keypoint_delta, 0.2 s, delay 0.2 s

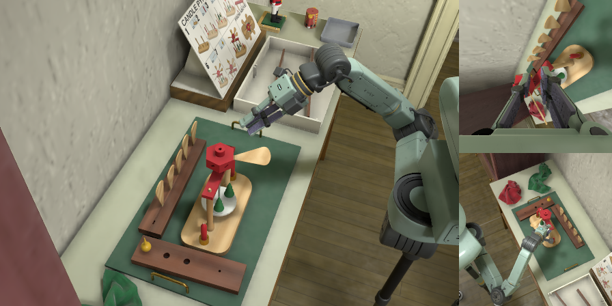R 72 855 861, -74 65 -16, 61 76 24, 19. Base. Camera 1910, 2 75 66, 100 -3 0

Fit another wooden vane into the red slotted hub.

R413499506531543507546530494 B500500500
